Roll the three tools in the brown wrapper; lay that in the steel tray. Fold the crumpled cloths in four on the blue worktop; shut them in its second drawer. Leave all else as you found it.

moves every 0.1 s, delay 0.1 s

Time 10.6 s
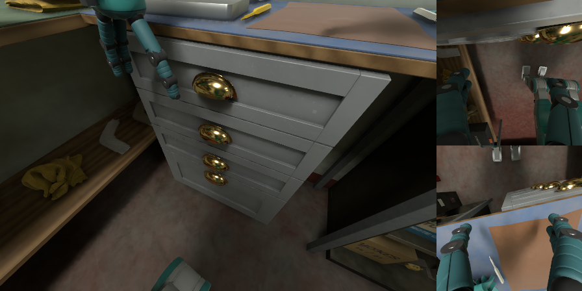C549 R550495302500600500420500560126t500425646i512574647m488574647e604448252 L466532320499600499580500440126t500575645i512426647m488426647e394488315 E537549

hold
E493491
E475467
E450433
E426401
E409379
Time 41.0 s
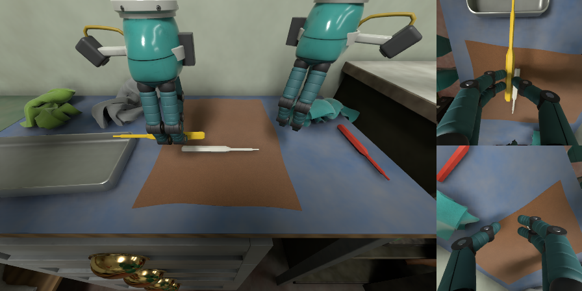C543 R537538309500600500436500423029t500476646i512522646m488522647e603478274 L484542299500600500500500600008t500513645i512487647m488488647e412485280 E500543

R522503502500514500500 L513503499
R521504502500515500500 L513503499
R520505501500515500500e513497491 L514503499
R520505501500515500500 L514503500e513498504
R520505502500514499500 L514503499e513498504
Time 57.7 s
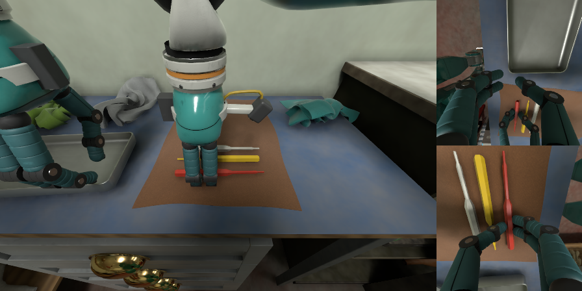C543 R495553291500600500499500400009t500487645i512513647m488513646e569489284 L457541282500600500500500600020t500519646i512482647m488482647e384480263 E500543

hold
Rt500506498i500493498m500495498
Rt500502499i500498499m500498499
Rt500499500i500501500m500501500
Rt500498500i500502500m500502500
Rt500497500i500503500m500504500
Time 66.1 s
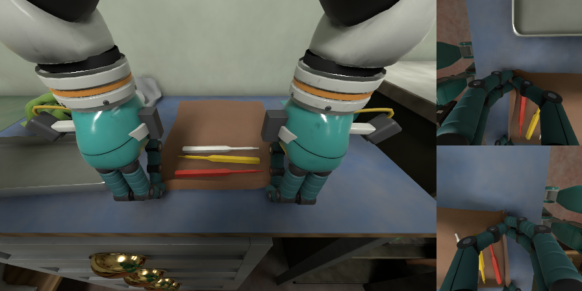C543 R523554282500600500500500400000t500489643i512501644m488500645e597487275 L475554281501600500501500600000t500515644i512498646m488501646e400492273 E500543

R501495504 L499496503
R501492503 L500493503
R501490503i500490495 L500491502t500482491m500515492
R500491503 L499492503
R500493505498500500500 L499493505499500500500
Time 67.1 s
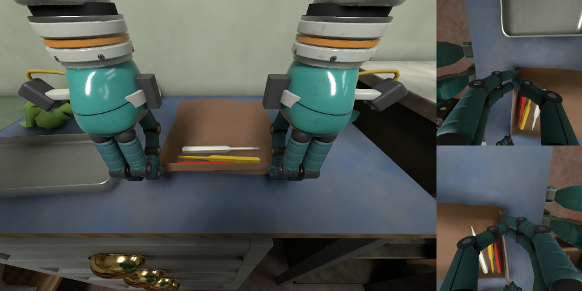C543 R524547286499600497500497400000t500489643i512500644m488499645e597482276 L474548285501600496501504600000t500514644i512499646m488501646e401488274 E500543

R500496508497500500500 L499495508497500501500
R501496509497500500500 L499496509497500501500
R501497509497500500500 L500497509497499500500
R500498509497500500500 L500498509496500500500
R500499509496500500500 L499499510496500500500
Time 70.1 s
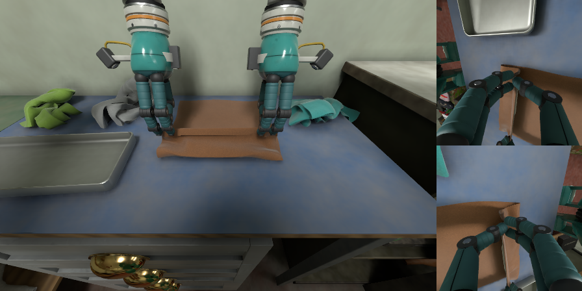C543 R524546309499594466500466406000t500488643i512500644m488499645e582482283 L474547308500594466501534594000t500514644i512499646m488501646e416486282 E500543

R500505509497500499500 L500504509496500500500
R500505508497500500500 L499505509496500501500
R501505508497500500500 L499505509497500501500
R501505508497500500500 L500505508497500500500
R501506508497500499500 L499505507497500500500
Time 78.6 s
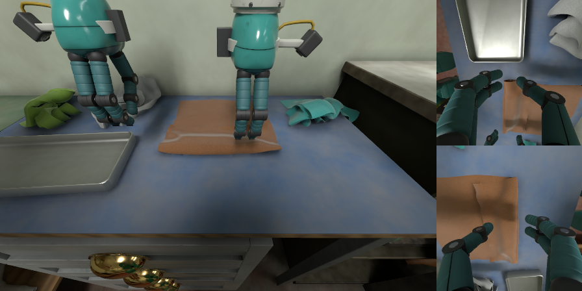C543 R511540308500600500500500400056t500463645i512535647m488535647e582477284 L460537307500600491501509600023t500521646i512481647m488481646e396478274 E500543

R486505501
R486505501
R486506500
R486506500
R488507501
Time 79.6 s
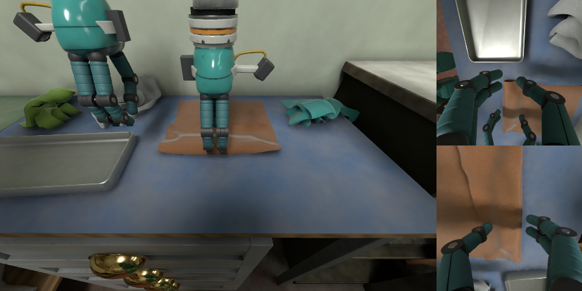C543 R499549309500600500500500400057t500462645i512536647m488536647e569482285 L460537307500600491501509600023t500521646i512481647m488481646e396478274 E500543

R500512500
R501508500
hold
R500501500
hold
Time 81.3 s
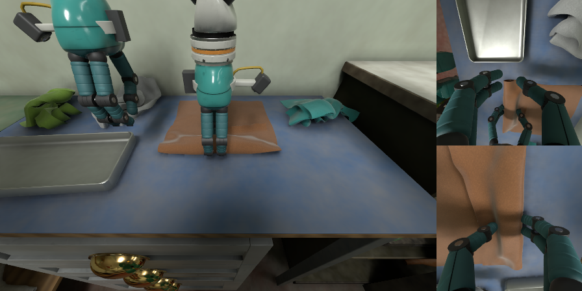C543 R499553309500600500500500400038t500472646i512527647m488527647e568484285 L460537307500600491501509600023t500521646i512481647m488481646e396478274 E500543

Rt500501499m500498499
Rt500501500i500494500
Rt500501500i500494500
Ri500498499
Rt500505499i500495498m500496499
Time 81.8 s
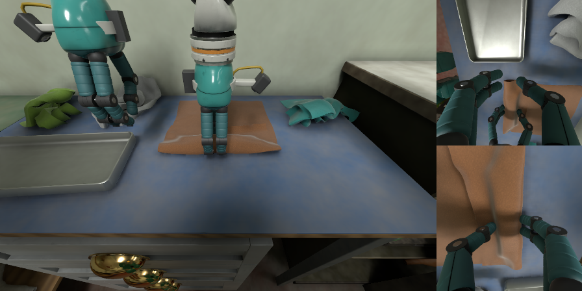C543 R499553309500600500500500400039t500469646i512524648m488525647e569484285 L460537307500600491501509600023t500521646i512481647m488481646e396478274 E500543

Rt500509498i500493498m500493499
Rt500511497i500491497m500492498
hold
Rt500505499i500494499m500496499
hold
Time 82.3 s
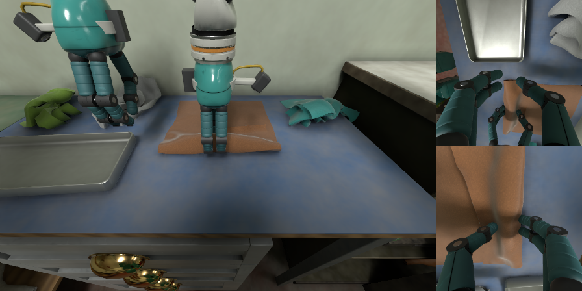C543 R498552309500600500500500400034t500472644i512523646m488523646e569484285 L460537307500600491500509600023t500521646i512481647m488481646e396478274 E500543

hold
hold
hold
Rm500496499
hold
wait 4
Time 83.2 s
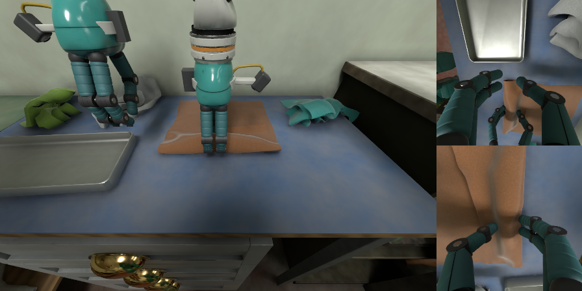C543 R498552309500600500500500400035t500472645i512523647m488523646e569484285 L460537307500600491501509600023t500521646i512481647m488481646e396478274 E500543

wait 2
R501503498
R501503496
R501503494
R501502491
R500503489e502498500
R500503489
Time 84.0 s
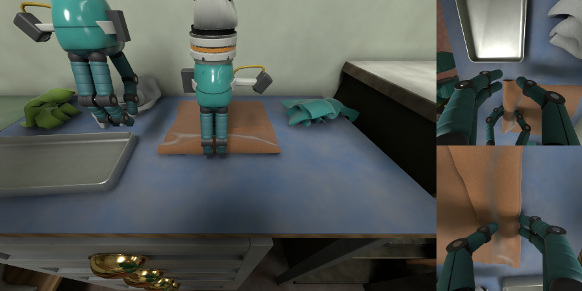C543 R499552307500600500500500400034t500471645i512522647m488522646e569484285 L460537307500600491501509600023t500521646i512481647m488481646e396478274 E500543

R500503489
R500504488
R500502490t500504500i500497499m500498500
R500500490t500504500m500498500
R500501490m500498500
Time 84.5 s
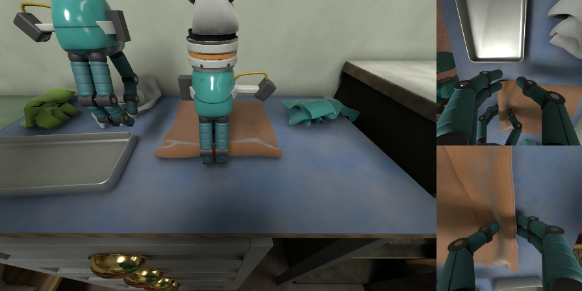C543 R499552302500600500500500400028t500475644i512518646m488520645e571484285 L460537307500600491501509600023t500521646i512481647m488481646e396478274 E500543

R500501490i500498500m500498500
R500501489t500504499m500497500
R501501490i500498500
R501501492t500505499
R500501494
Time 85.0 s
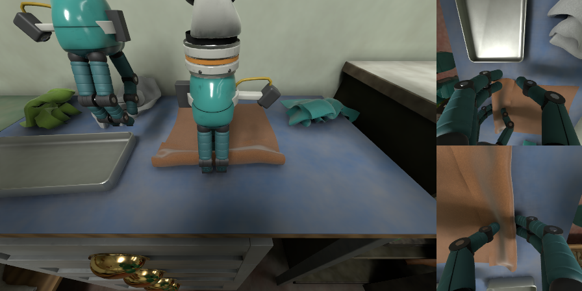C543 R499552297500600500500500400025t500475645i512516646m488518646e572484284 L460537307500600491501509600023t500521646i512481647m488481646e396478274 E500543

Ri500498499m500497499
hold
hold
Ri500498500
hold
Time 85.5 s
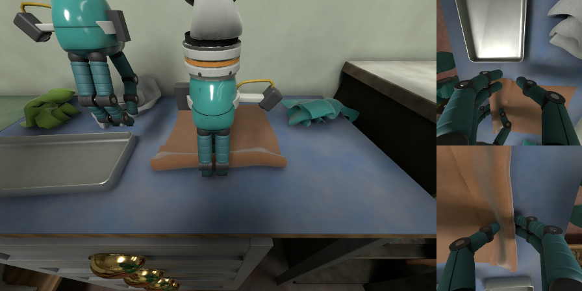C543 R499552296500600500500500400024t500476645i512516645m488518646e572484284 L460537307500600491501509600023t500521646i512481647m488481646e396478274 E500543

hold
hold
Rt500502500i500503500m500502500
Rt500497501i500509501m500507501
Rt500495501i500512501m500510501
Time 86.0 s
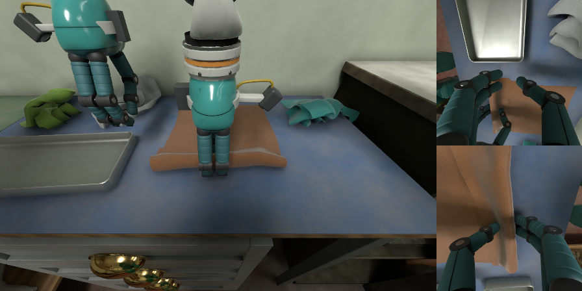C543 R499552295500600500500500400028t500475645i512519646m488520646e572484284 L460537307500600491501509600023t500521646i512481647m488481646e396478274 E500543

Rt500494500i500510500m500509500
Ri500506500
hold
Rt500500501m500501500
R500500500t500501500
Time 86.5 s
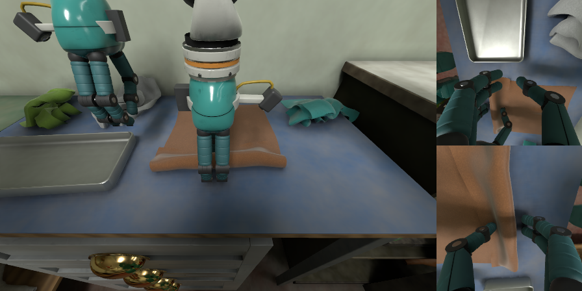C543 R499552295500600500500500400043t500469645i512528646m488529646e572485284 L460537307500600491501509600023t500521646i512481647m488481646e396478274 E500543

hold
hold
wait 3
R500495500 L501501503t500505500i500495500m500495500
R500489500 L503501506501500500500t500508500i500491500m500491500
R501483502 L505501509
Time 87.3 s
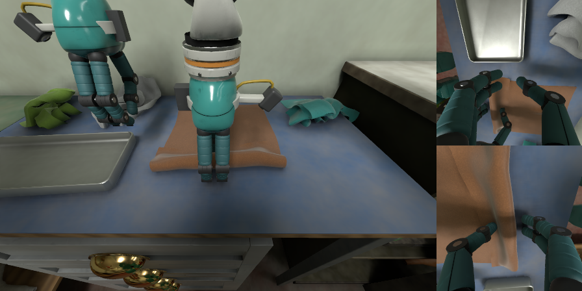C543 R499552295500600500500500400042t500470645i512528646m488529646e572484284 L461537307500600491500509600025t500522646i512480647m488480646e397478274 E500543

R502480504 L506501512502500500500
R505482508 L507501514502500500500t500502500
R508487512 L507501515502500500500
R511492516 L507502514502500500500
R513495520 L507502514502500500500
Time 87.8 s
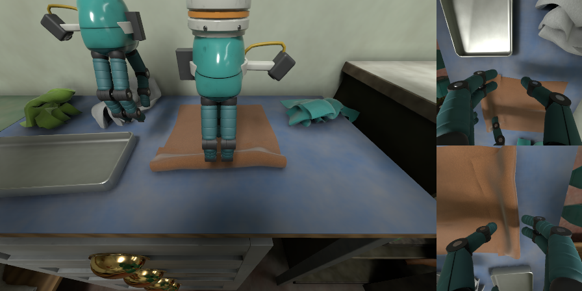C543 R501542299500600500500500400042t500470645i512528646m488529646e575479285 L464538315500600494500506600040t500529646i512472647m488472646e402479277 E500543

R515497522 L507503514
R515498523 L507503514501500500500
R515498523 L506503514
R515498522 L506504514501500500500
R515498522 L506505514
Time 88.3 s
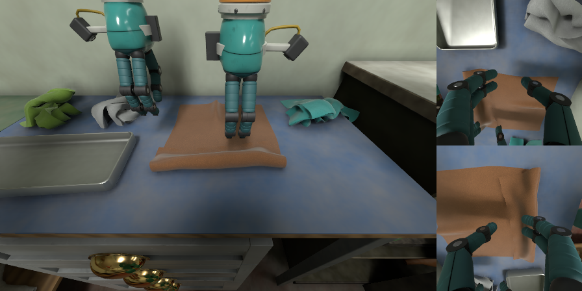C543 R509541311500600500500500400042t500470645i512528646m488529646e579477284 L468539322500600496500504600040t500529646i512472647m488472646e408480280 E500543

R515499523 L506505514
R514499523 L506505514
R513500523 L506505514
R513502523 L506505514
R512504523 L505505514
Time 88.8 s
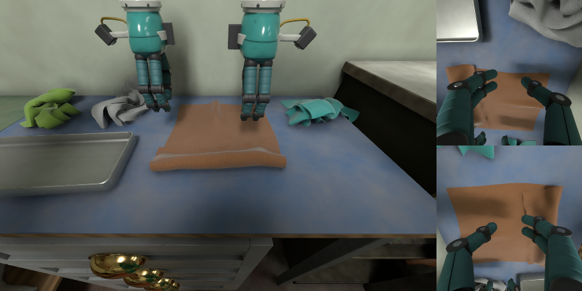C543 R517540324500600500500500400042t500470645i512528646m488529646e580476284 L471542330500600496500504600040t500529646i512472647m488472646e416481283 E500543

R510506523499500500500 L506505514
R509508524 L506505514
R509508524499500499500 L506505514
R508508523499500499500 L505505513
R507506519 L504504510
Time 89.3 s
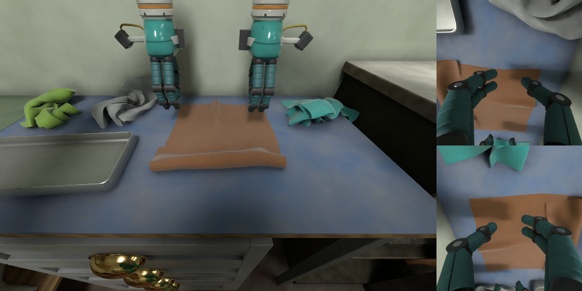C543 R522544336500600497500497400042t500470645i512528646m488529646e574478285 L474545337500600496500504600040t500529646i512472647m488472646e425481285 E500543

R505504513500500500500 L503503507
R502502506 L502501504
hold
R500500500
hold
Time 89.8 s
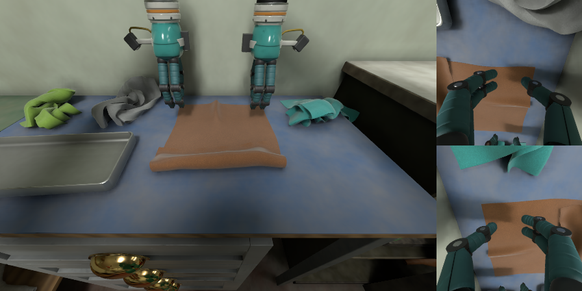C543 R524546341500600497500497400042t500470645i512528646m488529646e571478286 L475546340500600497500503600040t500529646i512472647m488472646e427481285 E500543

Rt500503500i500498500m500497500 Lt500498500i500502500m500502500
R501501502m500498500 L500501501t500496499i500503500
R501502503t500502500i500498500m500498500 L501502503t500498500i500502500
R501504505t500503500i500498500m500498500 L502504505
R501505506t500500501i500499500m500499500 L502504506
R502505507t500499500 L502505506
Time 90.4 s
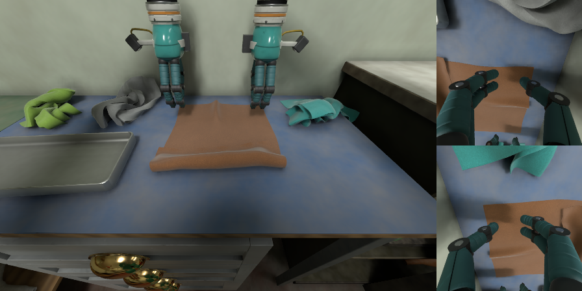C543 R524546342500600497500497400036t500473645i512526646m488527646e570479286 L476547341500600497500503600036t500527646i512474647m488473646e429482286 E500543

R502505507t500499500 L502505506
R501505507 L502506506
R501506506 L502506506
R502506505 L501507505
R501507504 L501507503
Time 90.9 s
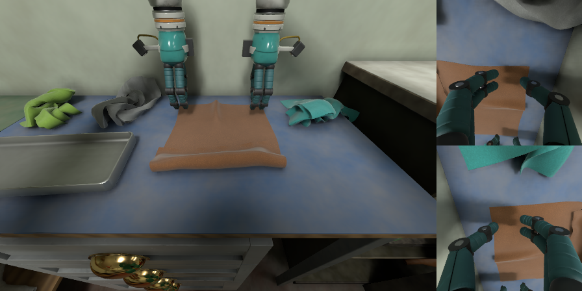C543 R525549346500600497500497400036t500473646i512526646m488526646e566480286 L477550344500600496500504600036t500527646i512474647m488474646e434483286 E500543

R500508502 L500508502
R500508501 L501508501
R500507501 L501507500
R500505500 L500505500
hold
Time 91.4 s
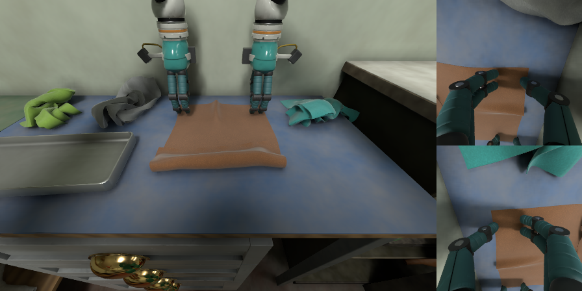C543 R526553347500600497500497400036t500473645i512526646m488526646e563482286 L477554345500600497500503600036t500527646i512474647m488474646e437484286 E500543

L500501500
hold
hold
L500501500
L500502500
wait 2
Rt500505500i500495500m500496500 Lt500495500i500505500m500504500
hold
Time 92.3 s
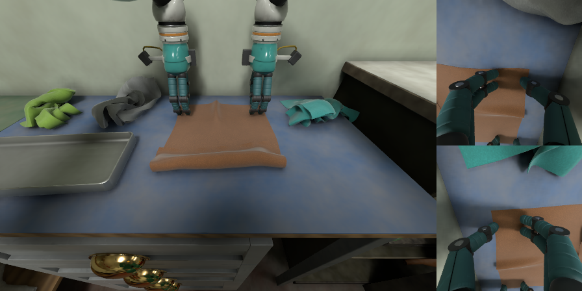C543 R526553347500600497500497400036t500473645i512526646m488526646e563482286 L477555346500600497500503600035t500526646i512474647m488474646e437485286 E500543

Rm500496500 Lt500495500i500505500m500504500
R500502498t500506500i500495500m500496500 Lt500494499i500505500m500504500
Rm500496500 Lt500494499i500505500m500504500
Rt500506499i500495500m500496500 Lt500494499i500505500m500504500
Rt500507499i500495500m500496500 Lt500495500i500505500m500504500
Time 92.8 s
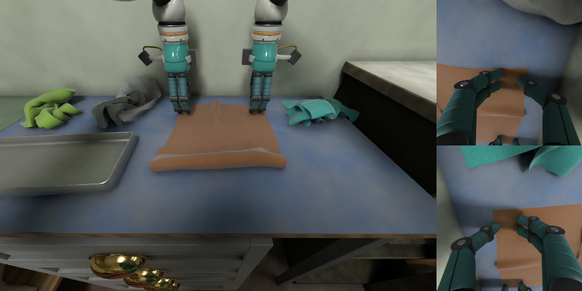C543 R526553347500600498500498400027t500475646i512519646m488520646e564482286 L477555346500600497500503600025t500522646i512481647m488479646e437485286 E500543

Rt500507499i500495500m500496500 Lt500495500i500506500m500504500
Ri500495500m500496500 Lt500495500i500506500m500504500
Rt500506500i500495500m500496500 Lt500495500i500503499m500504500
Ri500495500m500496500 Lt500495500i500501499m500504500
Rt500506499i500495500m500496500 Lt500495500m500504500
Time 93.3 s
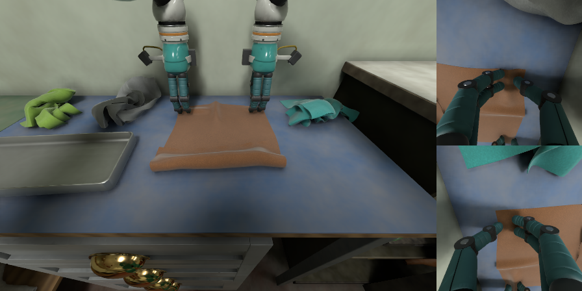C543 R526553347500600498500498400016t500481646i512512647m488514646e564482286 L477555345500600496500504600013t500515645i512484647m488485646e437485286 E500543

Rt500507499i500495500m500496500 Lt500495500m500505500
Rt500507499i500495500m500496500 Lt500494500m500506500
Ri500495500m500496500 Lt500494499m500506499
Rt500506500i500495500m500495500 Lt500493499m500506500
Rt500506500i500495500m500495500 Lt500493499m500506500
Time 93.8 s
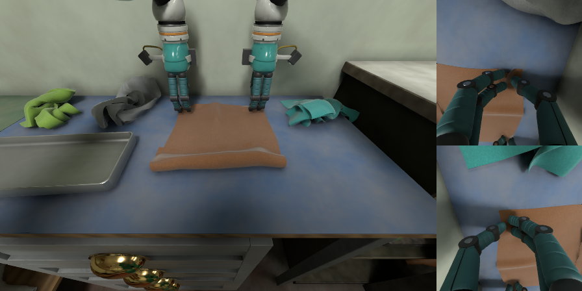C543 R526553347500600497500497400004t500486646i512504647m488509647e564482286 L477555346500600497500503600005t500509646i512484647m488491647e437485286 E500543

Rt500507499m500495500 Lt500494499
Rt500508499m500494500 Lt500495499m500506499
Rt500508499m500493499 Lt500495498i500504499m500505498
Rt500507499 Lt500488494i500510497m500511495
Rt500504498m500498499 Lt500481489i500515494m500517491
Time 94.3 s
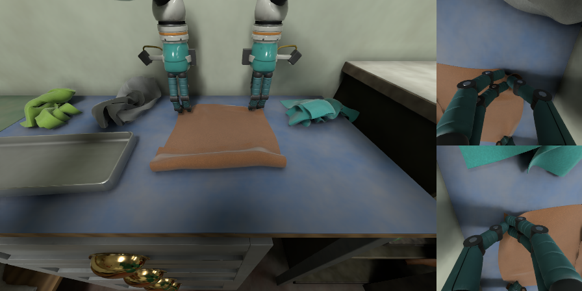C543 R526553347500600498500498400000t500492647i512501647m488502647e564482286 L477555345500600497500503600000t500504646i512486646m488493648e437485286 E500543

Rt500511494i500492496m500493496 Lt500481488i500514494m500518491
Rt500518490i500486493m500487494 Lm500516492
Rt500522487i500483490m500484491 Lt500486492
Rm500486492 Lt500486492i500510496
Rt500518489
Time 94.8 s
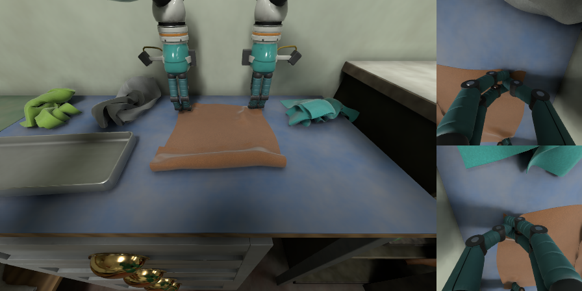C543 R526554347500600497500497400000t500498644i512499646m488498645e564482286 L477555346500600497500503600000t500497643i512492644m488497646e437485286 E500543

Rt500518490i500485492 Lt500486491
hold
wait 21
L500500499
R500501499
R500501498 L499501498
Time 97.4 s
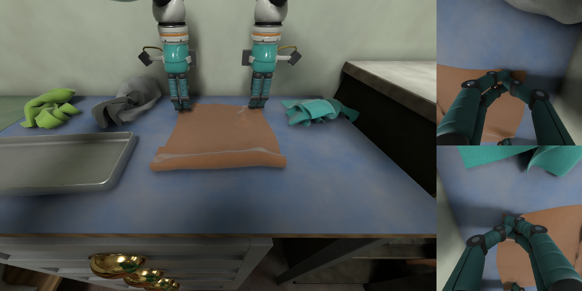C543 R526554347500600497500497400000t500498644i512498646m488498645e564482286 L477555345500600497500503600000t500497643i512492644m488497646e436485286 E500543

R500501498 L500501498
R500501498 L500500498
R500501497 L500500498
L500500498
R501501498 L500500498
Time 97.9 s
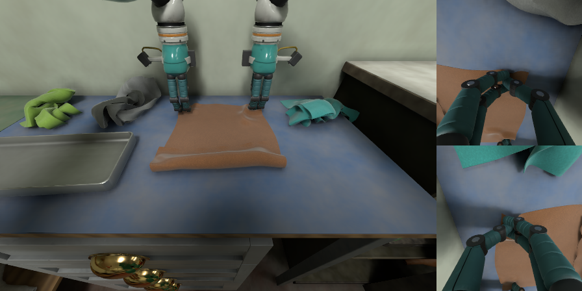C543 R525554346500600497500497400000t500498644i512498645m488498645e565482286 L477555344500600497500503600000t500497643i512492644m488497646e435485286 E500543

R501501498 L500500498
R500501497 L500501498
L500500498
R500501498
hold
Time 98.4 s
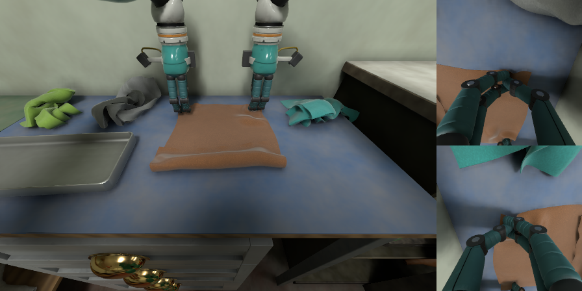C543 R525554345500600497500497400000t500498644i512498646m488498645e567483286 L477555343500600497500503600000t500497643i512492644m488497646e434485285 E500543

L500500500
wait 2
R501497500 L500496500
R501493500e502493501 L500492500
R500490501i500486492e502491501 L500490500
R500490501 L500491500
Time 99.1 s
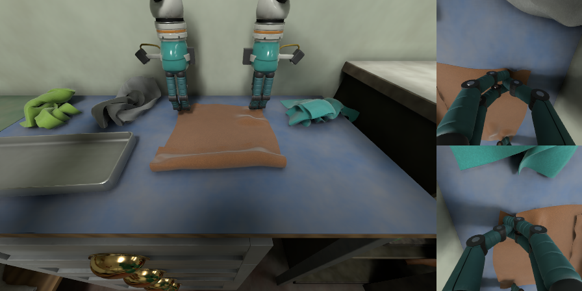C543 R526552344500600497500497400000t500498644i512498646m488498645e567481286 L477553343500600497500503600000t500497643i512492644m488497646e433485285 E500543

hold
R500498500 L501498500t500490493i500508497m500513494
Rt500497502i500506501m500506502 Lt500497497i500503499m500508497
Lt500503500i500498501m500503499
Rt500498501m500504501 Lt500505501i500496502m500501500
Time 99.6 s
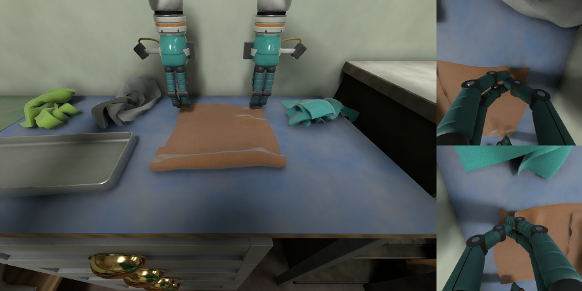C543 R526550344500600497500497400000t500497645i512502646m488502646e568480286 L477551343500600497500503600000t500500643i512492645m488497646e433484286 E500543

Rt500498500i500503500m500503500 L500501500i500496501m500499500
hold
Rt500494501i500505501m500505501 Lt500505501i500497501m500496501
Rt500484502i500515502m500515502 Lt500517502i500490501m500485502
Rt500475501i500521501m500525501 Lt500527502i500484501m500474501
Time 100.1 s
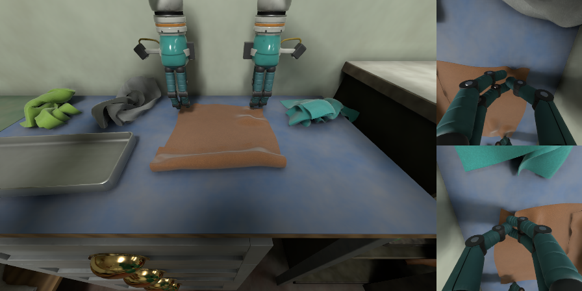C543 R526550344500600497500497400000t500491645i512508647m488508647e568480286 L477551343500600497500503600002t500508644i512486646m488492647e433484286 E500543

Rt500477500i500523500m500523500 Lt500525501i500484500m500476500
hold
hold
Rt500498500 Lt500502500m500498500
Ri500501500m500500499
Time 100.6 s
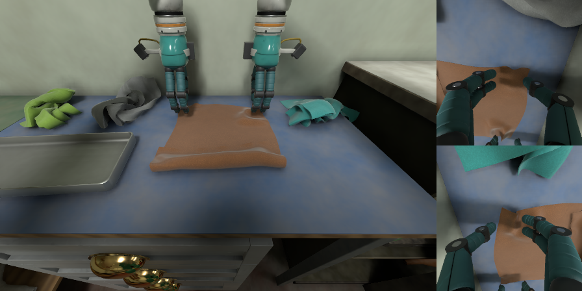C543 R526550344500600497500497400045t500468645i512530647m488530647e568480286 L477551343500600497500503600046t500532645i512470647m488469647e433484286 E500543

Rm500499500 Lt500499500
hold
Lm500501499
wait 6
R500501499 L500501500
R499502498 L500502500
R499503497 L500503499
R499504495 L500504499
R499504495 L500504499
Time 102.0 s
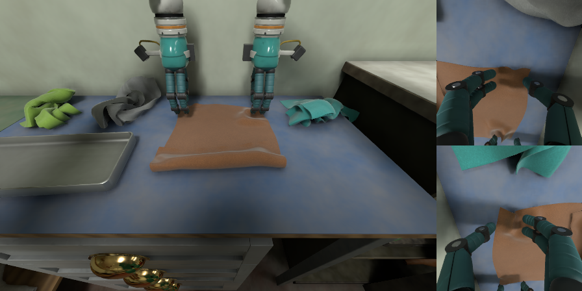C543 R525551343500600497500497400045t500468646i512530647m488530647e568480286 L477552343500600497500503600045t500532645i512470647m488470646e433484286 E500543

R500504495 L501505499
R500504495 L501505499
R500505496 L500505500
R499505497 L500504500
R499505498 L500504500
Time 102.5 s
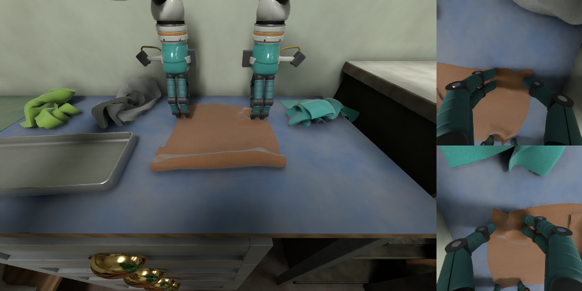C543 R525553341500600497500497400045t500468646i512530647m488530647e571482285 L478555342500600496500504600045t500532645i512470647m488470646e433486285 E500543

R500504498t500501500 L500503500
R500505498 L499503500
L499503500
R499505499
Lt500499501
hold
Rt500504501i500495500m500496500 Lt500497500i500504500m500504500
